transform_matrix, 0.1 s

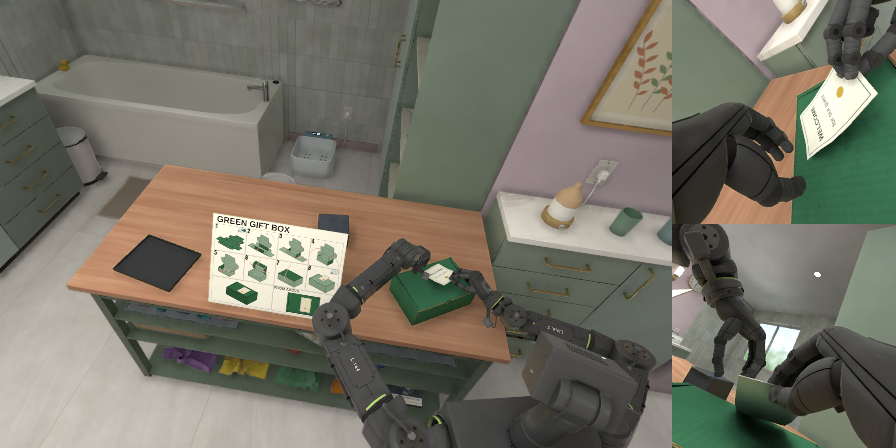R 562 -82 140, 58 65 -49, 52 17 84, 0, tips 13 34 104, 19 43 105, 5 45 105, -9 36 47, -18 35 43. L 619 14 129, 10 -12 -99, -66 73 -16, 26, tips 13 -21 104, 18 -59 105, 3 -59 105, -11 -60 102, -23 -61 92. Base. Camera -125 431 1074, 71 -12 -70, -9 -99 8
right matrix: -0.629 0.515 0.583 0.562 0.740 0.166 0.652 -0.082 0.239 0.841 -0.485 0.140; gripper: 0.000; thumb: 0.013 0.034 0.104; index: 0.019 0.043 0.105; middle: 0.005 0.045 0.105; ring: -0.009 0.036 0.047; little: -0.018 0.035 0.043
left matrix: -0.742 -0.662 0.105 0.619 -0.670 0.732 -0.120 0.014 0.003 -0.159 -0.987 0.129; gripper: 0.026; thumb: 0.013 -0.021 0.104; index: 0.018 -0.059 0.105; middle: 0.003 -0.059 0.105; ring: -0.011 -0.060 0.102; little: -0.023 -0.061 0.092
base: 0.000 0.000 0.000

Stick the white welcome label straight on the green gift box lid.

right matrix: -0.602 0.521 0.605 0.562 0.761 0.147 0.631 -0.081 0.240 0.841 -0.486 0.140; thumb: 0.013 0.040 0.102; index: 0.019 0.038 0.103; middle: 0.005 0.043 0.104; little: -0.018 0.034 0.043
left matrix: -0.742 -0.662 0.105 0.619 -0.670 0.733 -0.119 0.014 0.002 -0.159 -0.987 0.129; thumb: 0.013 -0.020 0.104; middle: 0.003 -0.058 0.105; ring: -0.011 -0.059 0.102
